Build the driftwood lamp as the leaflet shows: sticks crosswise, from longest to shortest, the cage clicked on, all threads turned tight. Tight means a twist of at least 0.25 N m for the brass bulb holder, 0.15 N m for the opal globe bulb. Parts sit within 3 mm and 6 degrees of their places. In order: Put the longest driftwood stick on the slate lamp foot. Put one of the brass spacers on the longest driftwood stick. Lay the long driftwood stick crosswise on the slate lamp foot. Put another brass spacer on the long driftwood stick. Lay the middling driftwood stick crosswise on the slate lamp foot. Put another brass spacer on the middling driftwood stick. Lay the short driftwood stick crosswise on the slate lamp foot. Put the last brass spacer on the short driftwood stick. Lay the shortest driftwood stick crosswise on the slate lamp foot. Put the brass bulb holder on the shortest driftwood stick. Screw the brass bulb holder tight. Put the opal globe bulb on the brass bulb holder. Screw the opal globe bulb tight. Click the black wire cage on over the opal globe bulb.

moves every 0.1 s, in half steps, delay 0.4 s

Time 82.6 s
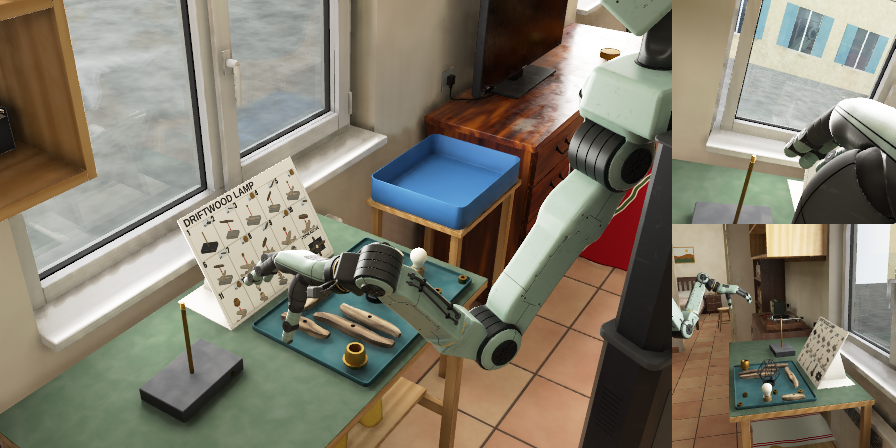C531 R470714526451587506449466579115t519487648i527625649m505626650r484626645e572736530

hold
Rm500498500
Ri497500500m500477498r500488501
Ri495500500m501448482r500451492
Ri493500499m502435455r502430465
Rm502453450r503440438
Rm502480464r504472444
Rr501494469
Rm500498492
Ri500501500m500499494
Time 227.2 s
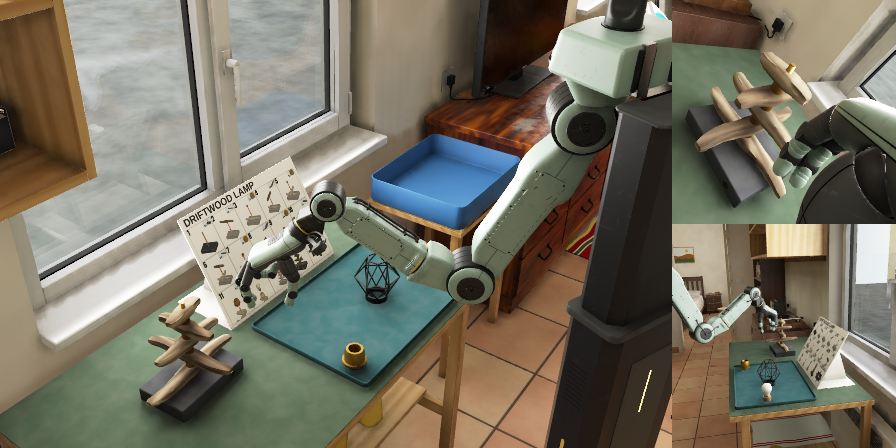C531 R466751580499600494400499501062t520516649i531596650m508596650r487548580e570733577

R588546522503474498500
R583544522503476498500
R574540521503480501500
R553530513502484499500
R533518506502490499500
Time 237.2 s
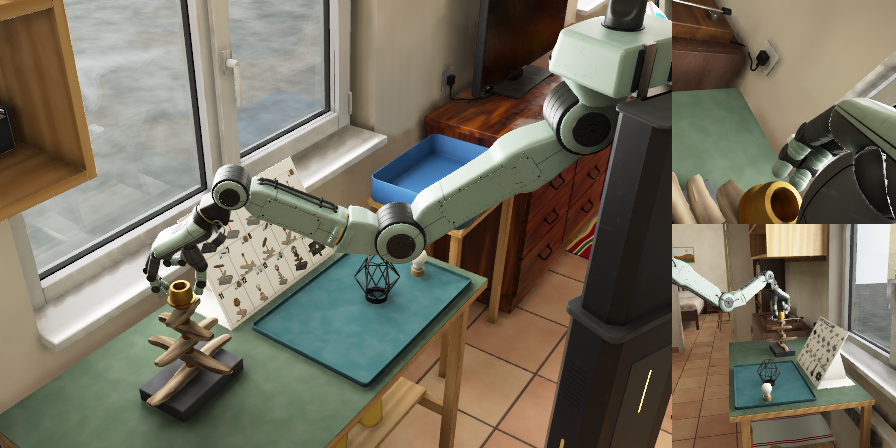C531 R419732565500600501400500499054t519519649i531593650m508592650r487548579e531702570

R500500500497442499500
R500500500497448499500t500503500i500496500m500498500
R501498502499456498500t500505500i500494500m500495500
R501498502499468498500t500505500i500494500
R502498499t500505500i500494500m500496500
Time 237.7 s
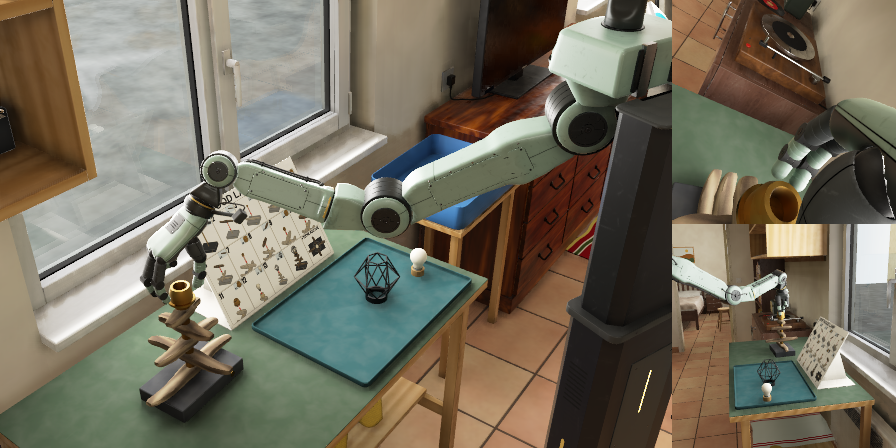C531 R419732565499600501421500439054t519519649i531593650m508592650r487548579e525693579

Rt500499500i500494500m500496500
R502500499500500500500i500498500m500496501
Rm500495500
R501500502t501505499i499496499m500500499
Rt501510499i499494499m500498499r500501498
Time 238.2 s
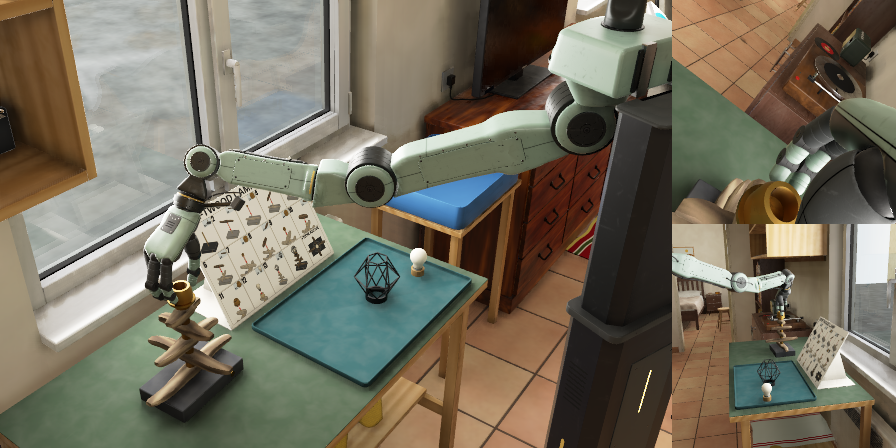C531 R419732565500600500442500419044t519524649i531586650m508587650r487548579e518678583

Rt501514498i499492498m500496498r500500496
Rt501512498
Ri499491498m500494498r500500497
R500500500500512500500r500500497
R501498502500526500500r500500497
R501498502500538500500r500501497
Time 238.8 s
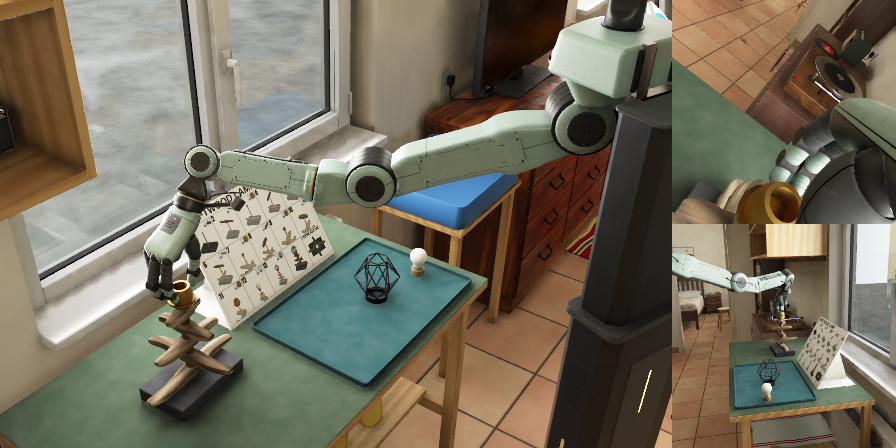C531 R419732565500600500442500418041t519525649i531584650m508585650r487549577e518678583

R501498502500548500500r500501497
R501498502500554500500
R501500502500560500500m499495499r500501497
R501500502501566502500
R502500499501570502500
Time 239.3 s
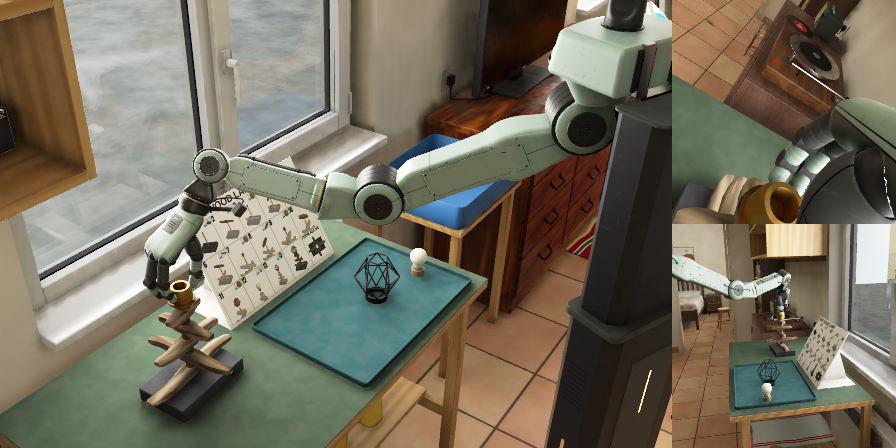C531 R419733565500600500425500434040t519525648i531584650m509585649r487549572e522687581

R500500500500570500500r500502498
R500500500502570499500
R500500500502572499500
R501500502502572499500
R501500502502572499500
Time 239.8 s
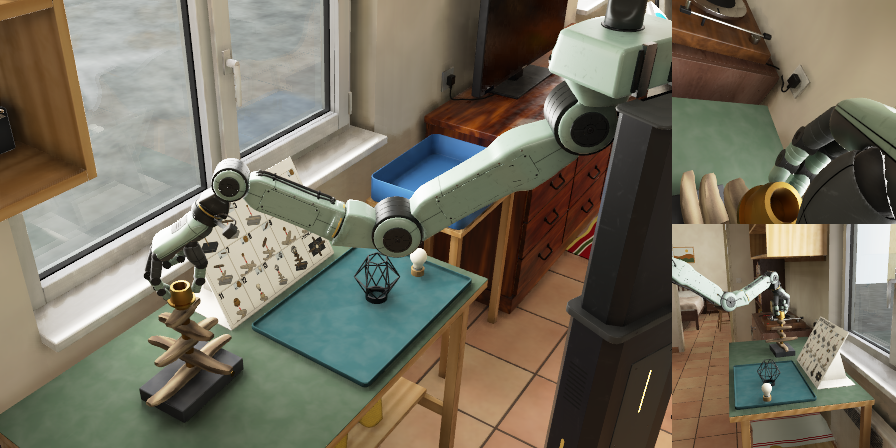C531 R419733565500600499401499489040t519525648i531584650m508585650r487550568e530701574

R501500502502574499500
R502500499502570499500
R502498499502562499500
R502498499502556499500i499493499m500496499
R500500500502548499500t500505500i500497500m500498500
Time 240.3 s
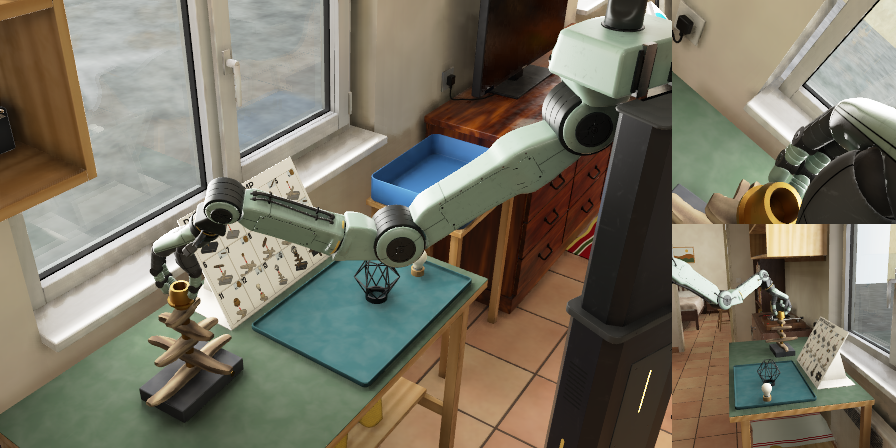C531 R419733566500600499413500549041t519525648i531583650m508585649r487552567e530700563

R500500500500540500500t500499500i500501500m500501500
R502498499500516500500
R502500499500484500500
R501500502500462500500t501499500i500501500m500501500
R501500502500452500500t500498500i500502500m500502500
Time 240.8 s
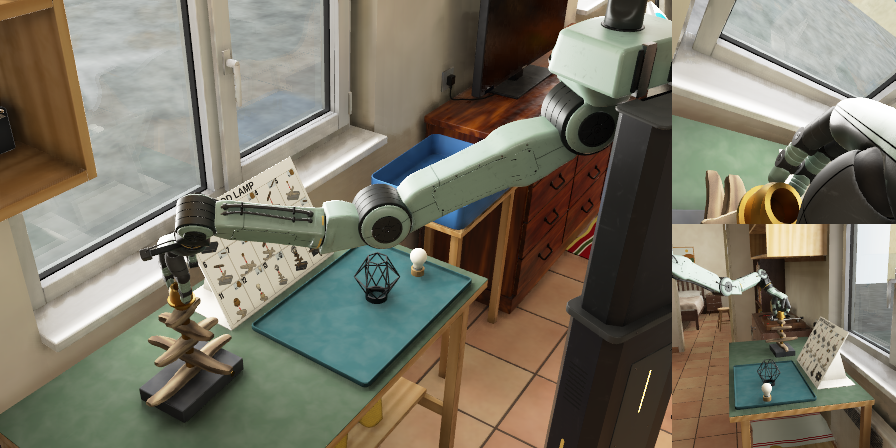C531 R419733566500600500454500589041t519524648i531583650m508585650r487552567e521684556

R502498499500448500500t500494500i500507500m500506500r500499502
R500500500500442500500t500496500i499509499r500498506
R500502500498432501500t500498500i500506499m500504500
R501500502498428501500t500501500i500502500r500499506
R502500503498428501500i500499500r500499506
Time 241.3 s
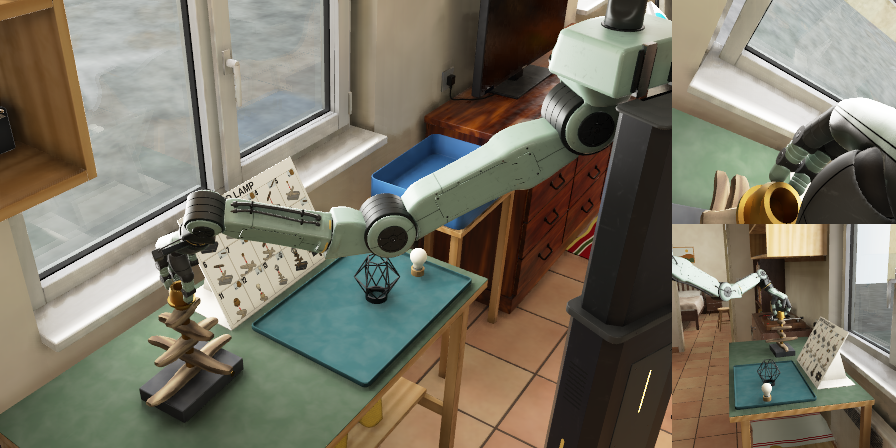C531 R419733566500600500441500581045t519522649i531586650m508587650r487552567e524690557

R501500502498428501500r500499506
R500500500498428501500r500499504
R498500501497428499500r500499502
R498500501497428499500
R498498501497428499500
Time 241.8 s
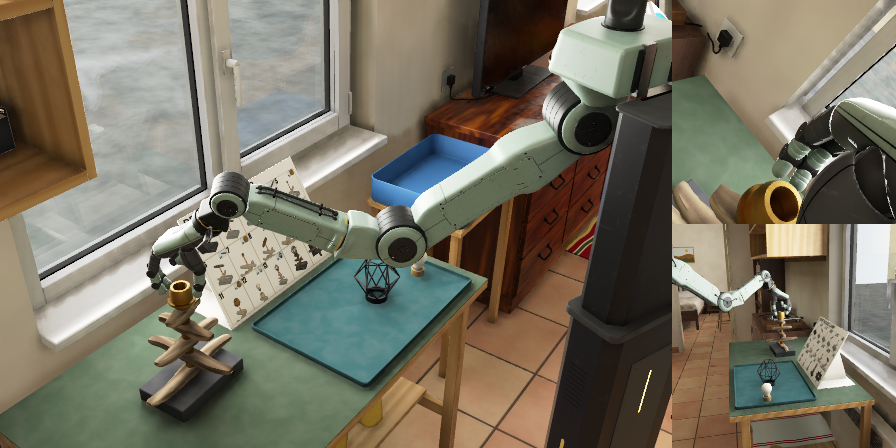C531 R419733565500600501403500523055t519519649i531593650m508592650r487549576e531702566

R501498502497432499500
R500498500497438499500
R500498500497444499500
R500498500498450501500t500504500i500497500m500496500
R501498502498460501500t500505500i500496500m500495500
